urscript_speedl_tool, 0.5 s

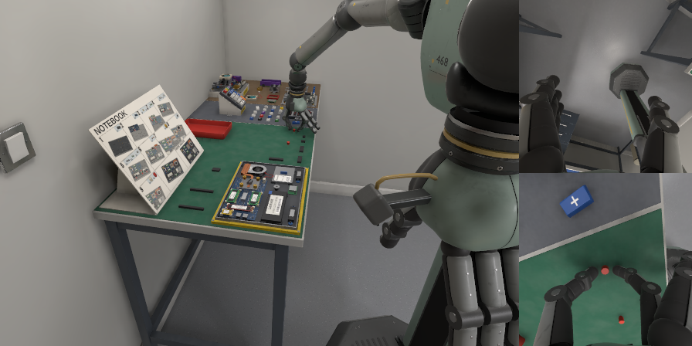R 161 600 1380, 0 100 0, 90 0 -44, 21, tips 0 -20 145, 23 103 129, 0 18 147, -23 103 129. L 165 260 213, 0 100 -1, -16 1 99, 126, tips 0 76 145, 23 -74 147, 0 -74 147, -23 -74 147. Base. Camera 620, 0 52 85, 100 0 0

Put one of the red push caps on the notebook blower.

speedl(in_tool([0.001, 0.000, 0.003, 0.00, 0.00, 0.00]), a=5) # right
rq_move(235) # right
set_thumb([0.000, 0.010, 0.000]) # right
set_index([0.000, 0.000, 0.000]) # right
set_middle([0.000, -0.012, 0.000]) # right
set_ring([0.000, 0.000, 0.000]) # right
speedl(in_tool([0.000, 0.000, 0.000, 0.00, 0.00, 0.00]), a=5) # left
rq_move(0) # left
set_thumb([0.000, 0.000, 0.000]) # left
set_index([0.000, 0.000, 0.000]) # left
set_middle([0.000, 0.000, 0.000]) # left
set_ring([0.000, 0.000, 0.000]) # left
set_base([0.000, 0.000, 0.000])
